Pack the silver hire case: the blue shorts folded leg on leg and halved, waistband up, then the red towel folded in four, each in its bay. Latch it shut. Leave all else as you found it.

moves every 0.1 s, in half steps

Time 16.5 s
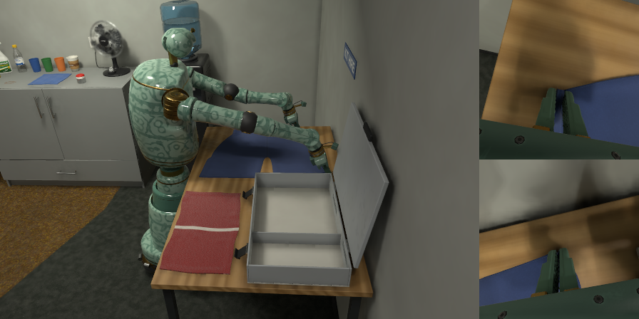C532 R590751615546589497492501400004e498675606 L571750725543590496491499400012e477691737

hold
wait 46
R498490502 L498500502
R493472511 L495492497502498500500
R491454514 L494484490500498498500
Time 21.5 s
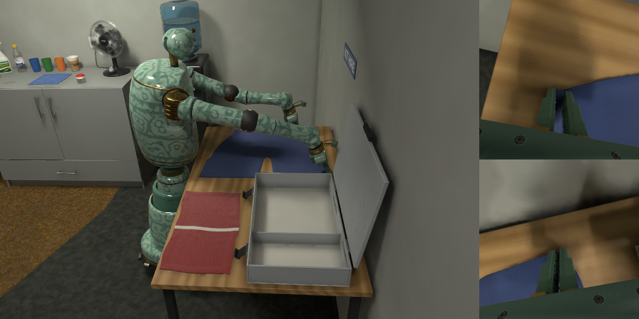C532 R589748616545589497492500400004e499672604 L571749725543590496492500400011e476693737

R484448515 L492476490501500496500
R478444514 L490474490499500496500
R475442509 L490472491499500496500
R470436505500500500500 L489470493
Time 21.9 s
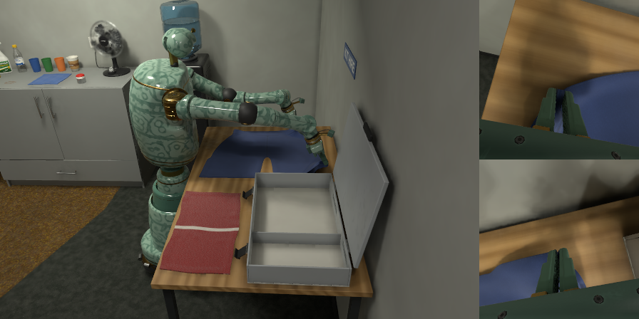C532 R585736619546589496492500400004e498661597 L569744722545589496492500400011e474698739

R466432507 L486468497
R459430507 L484466498
R455432506 L482466500
R454436506e474456461 L480466499
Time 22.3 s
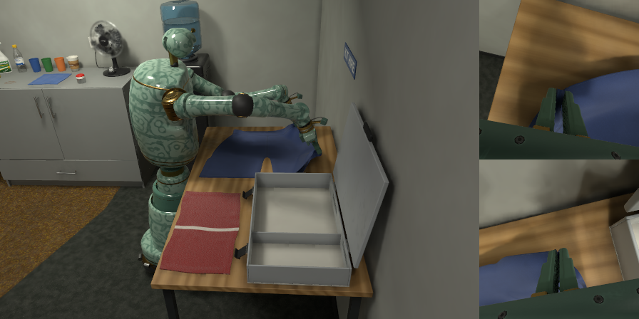C532 R576722620546589496492500400004e493648588 L566737722545589496491500400011e472701740

R452440505e472466461 L479466501
R448442504e470468460 L479470503500498500500
R445446506500500500500 L477472503
R443452506 L475474502
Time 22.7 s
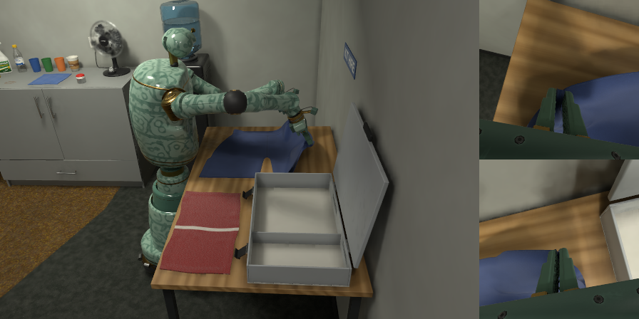C532 R566710621546589497492500400004e487641580 L561731722546589496492500400011e469704740

R441456505498500500500 L475474502500500500500
R439460505e469486466 L475476502
R441462505500500500500e472494469 L475480502500500500500
R446466504 L477480503
